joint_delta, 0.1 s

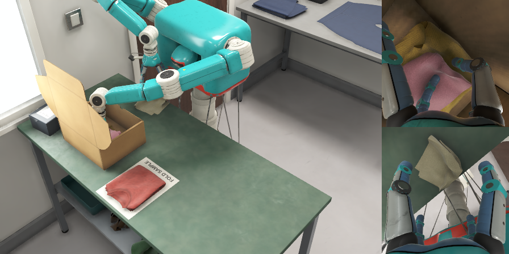R joints 123 41 -103 143 -80 53 112, 225 -100 149, 0 1 -100, -100 -9 0, 126, tips 0 -73 123, 73 0 123, 0 73 123, -73 0 123. L joints 88 3 -83 34 -102 66 57, 620 -14 40, 31 -1 -95, 95 8 31, 34, tips 0 24 123, 97 0 108, 0 -23 123, -96 0 109. Torso joints 416. Base. Camera 1192 1290 1257, -50 -58 -64, -74 67 -3

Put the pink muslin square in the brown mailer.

Rt500500500i500500500m500500499r501500500 L499503499506499499504495t500495500i500500500m500504500r499500499 B500500500
